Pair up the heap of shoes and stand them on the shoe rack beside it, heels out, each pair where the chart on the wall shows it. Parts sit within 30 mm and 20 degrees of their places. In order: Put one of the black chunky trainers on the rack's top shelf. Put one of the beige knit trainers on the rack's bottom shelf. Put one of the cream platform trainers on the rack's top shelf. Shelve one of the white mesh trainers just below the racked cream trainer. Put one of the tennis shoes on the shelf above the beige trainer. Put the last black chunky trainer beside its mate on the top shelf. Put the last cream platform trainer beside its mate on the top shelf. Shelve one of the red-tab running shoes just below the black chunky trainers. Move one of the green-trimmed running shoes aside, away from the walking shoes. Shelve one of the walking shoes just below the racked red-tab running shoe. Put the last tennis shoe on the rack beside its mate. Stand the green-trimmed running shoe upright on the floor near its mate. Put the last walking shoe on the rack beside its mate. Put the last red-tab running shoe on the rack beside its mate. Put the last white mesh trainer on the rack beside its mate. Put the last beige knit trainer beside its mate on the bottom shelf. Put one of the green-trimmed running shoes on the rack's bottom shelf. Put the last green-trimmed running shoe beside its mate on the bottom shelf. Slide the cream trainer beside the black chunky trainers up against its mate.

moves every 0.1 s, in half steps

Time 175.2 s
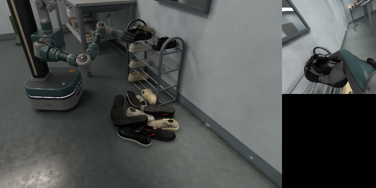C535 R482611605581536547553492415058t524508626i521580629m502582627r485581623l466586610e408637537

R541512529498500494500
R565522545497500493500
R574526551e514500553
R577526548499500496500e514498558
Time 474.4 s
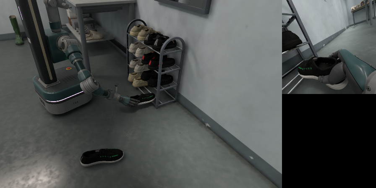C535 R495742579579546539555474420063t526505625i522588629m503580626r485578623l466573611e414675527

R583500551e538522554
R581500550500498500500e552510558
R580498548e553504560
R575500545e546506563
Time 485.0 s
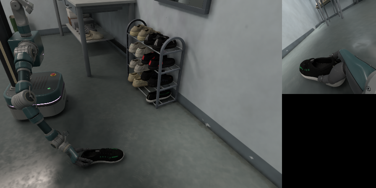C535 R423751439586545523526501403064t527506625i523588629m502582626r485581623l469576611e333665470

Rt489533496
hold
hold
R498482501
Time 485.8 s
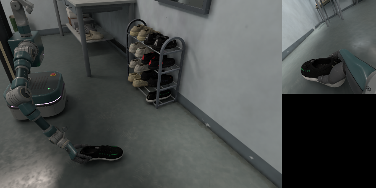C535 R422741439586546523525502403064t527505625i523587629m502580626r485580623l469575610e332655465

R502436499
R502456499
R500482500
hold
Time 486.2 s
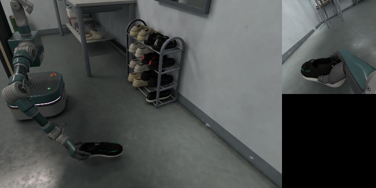C535 R423734439586546523525502403064t527505625i523587629m502580626r485580623l469575610e332647463

hold
hold
R481468515500502497500
R464444532500504497500
R442446549497508497500
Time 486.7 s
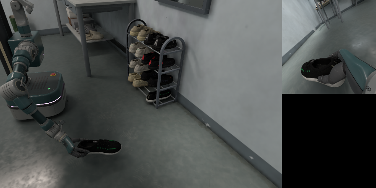C535 R420731441586545523524502403064t527505625i523587629m502580626r485580623l469575610e331639461

R425474563495512497500
R416494571493514495500
R419500571495516494500
R417508572495516494500
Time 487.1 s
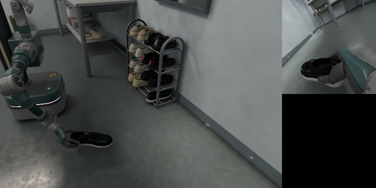C535 R403726455589545511514497401064t527505625i523587629m502580626r485580623l469575610e331634460

R417512572493516495500
R417514572495514497500
R420514573496510495500
R426512568499506496500
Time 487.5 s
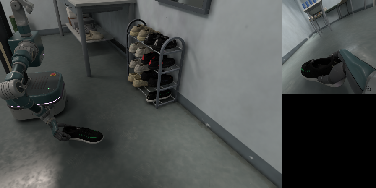C535 R388729468590544501504494400064t527505625i523587629m502580626r485580623l469575610e328643461

R434506558499504496500
R459502536
hold
hold
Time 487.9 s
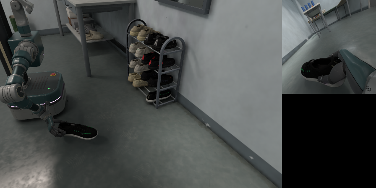C535 R377731478590543498502493400064t527505625i523587629m502580626r485580623l469575610e326648462

hold
hold
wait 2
R499500498
hold
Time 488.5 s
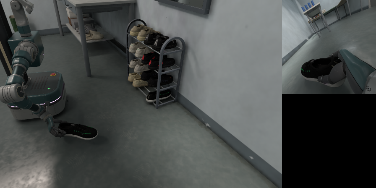C535 R377731478590543499502493400064t527505625i523587629m502580626r485580623l469575610e326648462

hold
hold
B501500503
B503501511
B505502522
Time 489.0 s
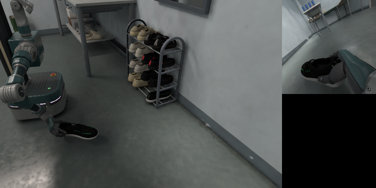C535 R378731479590543500503493400064t527505625i523587629m502580626r485580623l469575610e328648462

B508503534
B511503545
B513504555
B515505564
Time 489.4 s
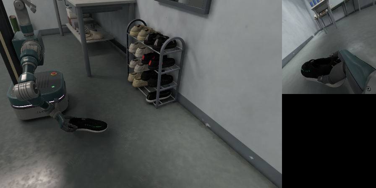C535 R394731493590543511515493401064t527505625i523587629m502580626r485580623l469575610e346648471

B516506570
B517506575
B518507579
B519507581
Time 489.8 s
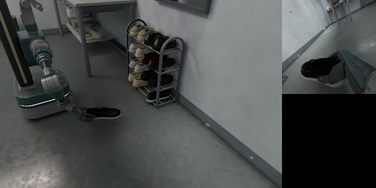C535 R413731518586543527533493406064t527505625i523587629m502580626r485580623l469575610e374648490

B519507581
B518507579
B517506576
B516506570
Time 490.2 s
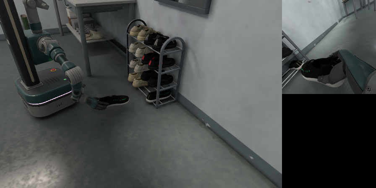C535 R432731559576543549557493418064t527505625i523587629m502580626r485580623l469575610e399648518

B514505563
B512504555
B510503546
B508503535
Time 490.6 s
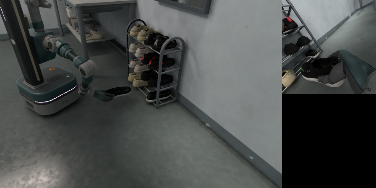C535 R438731586567543561570493429064t527505625i523587629m502580626r485580623l469575610e412649540

B506502523
B503501511
hold
hold
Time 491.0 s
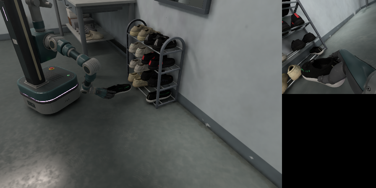C535 R439731594564543564573493432064t527505625i523587629m502580626r485580623l469575610e415649547

hold
hold
R527516499498512494500
R554534500496524488500
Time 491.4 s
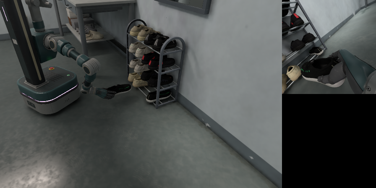C535 R441732593567542561570491430064t527505625i523587629m502580626r485580623l469575610e415650547

R568542502494530487500
R565538501496530488500
R542522502497520493500
hold
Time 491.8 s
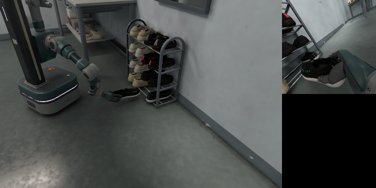C535 R454740593580538546555484418064t527505625i523587629m502580626r485580623l469575610e412661550

R500498500
hold
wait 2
R499498498
R500498497
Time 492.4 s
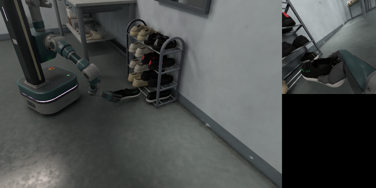C535 R454740593580539546555484418064t527505625i523587629m502580626r485580623l469575610e412661550

hold
hold
hold
R528500519502500496500
R559502537
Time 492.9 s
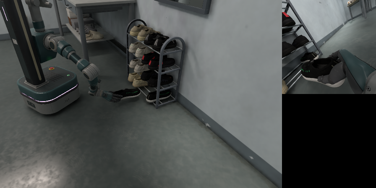C535 R455740593580539546555484418064t527505625i523587629m502580626r485580623l469575610e412662551

R577502551503500495500
R581502553
R583502551
R583502549502500499500
